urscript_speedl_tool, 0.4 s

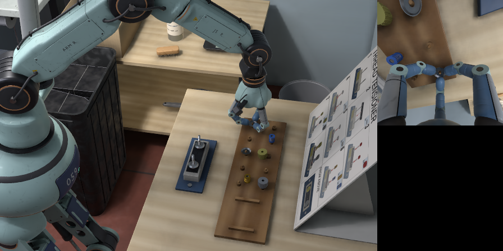R 127 1163 1281, 0 100 -1, -48 1 88, 19, tips 0 -18 132, 15 9 131, -15 9 132. Base. Camera 1182, -3 67 74, 100 4 0

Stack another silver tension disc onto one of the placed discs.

speedl(in_tool([0.020, -0.003, -0.102, 0.00, 0.00, 0.00]), a=5)
rq_move(248)
set_thumb([0.000, 0.000, 0.000])
set_index([0.000, 0.000, 0.000])
set_middle([0.000, 0.000, 0.000])
set_base([0.000, 0.000, 0.000])
